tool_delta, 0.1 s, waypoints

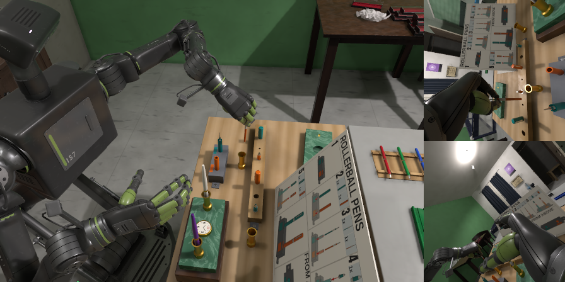R -134 512 423, 41 0 91, 89 -24 -40, 96, tips 15 -12 123, 21 106 124, 4 106 125, -13 107 122, -28 104 102. L 73 624 721, 44 86 27, -54 2 84, 0, tips 15 -37 125, 17 -53 126, 6 -43 70, -10 -40 62, -21 -39 57. Camera 801, -3 69 72, 100 5 0

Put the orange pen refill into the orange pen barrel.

R500500500 L563495439487499477500t501493498i501505499m500500500r500500501l500500501
